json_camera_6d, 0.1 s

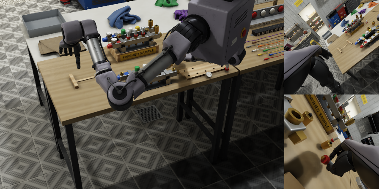R 260 -240 2407, 24 54 80, -56 -60 57, 2, tips 15 34 124, 21 59 125, 5 45 63, -12 43 56, -28 41 51. L -291 -154 1633, 1 79 61, 34 58 -75, 96, tips 15 12 123, 26 -105 124, 5 -106 125, -16 -106 122, -40 -102 103. Base. Camera 1335, -1 -79 -61
{"right": {"position": [0.260, -0.240, 2.407], "rotation": [-0.795, 0.587, -0.155, -0.556, -0.602, 0.573], "gripper": 0.002, "thumb": [0.015, 0.034, 0.124], "index": [0.021, 0.059, 0.125], "middle": [0.005, 0.045, 0.063], "ring": [-0.012, 0.043, 0.056], "little": [-0.028, 0.041, 0.051]}, "left": {"position": [-0.291, -0.154, 1.633], "rotation": [0.942, -0.213, 0.260, 0.336, 0.576, -0.745], "gripper": 0.096, "thumb": [0.015, 0.012, 0.123], "index": [0.026, -0.105, 0.124], "middle": [0.005, -0.106, 0.125], "ring": [-0.016, -0.106, 0.122], "little": [-0.040, -0.102, 0.103]}, "base": [0.000, 0.000, 0.000]}

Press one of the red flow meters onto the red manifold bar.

{"right": {"position": [0.269, -0.235, 2.414], "rotation": [-0.892, 0.451, 0.034, -0.317, -0.677, 0.664], "gripper": 0.000, "thumb": [0.023, 0.063, 0.112], "index": [0.019, 0.033, 0.112], "middle": [0.005, 0.045, 0.063], "ring": [-0.012, 0.043, 0.056], "little": [-0.028, 0.041, 0.051]}, "left": {"position": [-0.291, -0.154, 1.633], "rotation": [0.942, -0.213, 0.260, 0.336, 0.576, -0.745], "gripper": 0.096, "thumb": [0.015, 0.012, 0.123], "index": [0.026, -0.105, 0.124], "middle": [0.005, -0.106, 0.125], "ring": [-0.016, -0.106, 0.122], "little": [-0.040, -0.102, 0.103]}, "base": [0.000, 0.000, 0.000]}
